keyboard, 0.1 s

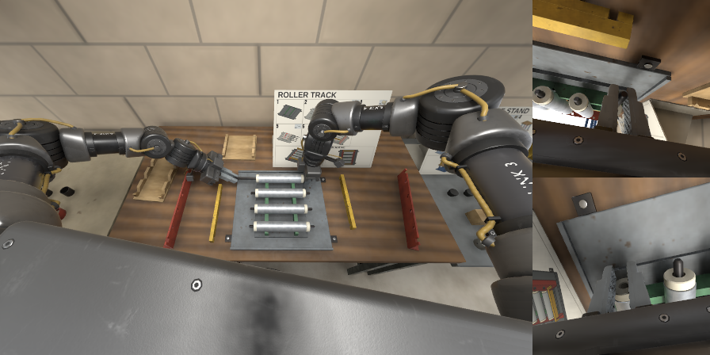R 153 612 386, 0 100 0, -1 0 -100, 16. L -124 608 388, 71 71 -1, 1 0 100, 9. Base. Head 10 57. Camera 661, 0 84 54, 100 0 0

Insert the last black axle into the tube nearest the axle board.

L> d9 x9
